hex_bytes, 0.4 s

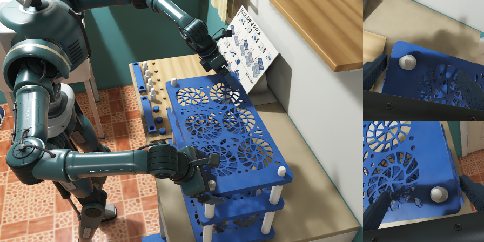R 71 768 595, 56 75 35, 23 26 -94, 110. L 152 765 1011, 54 84 -8, 24 -24 -94, 110. Base. Camera 1086, -1 69 73, 100 1 0

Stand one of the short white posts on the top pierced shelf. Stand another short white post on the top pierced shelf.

8F27E96CA8008008000008967F4702800800800000800800800
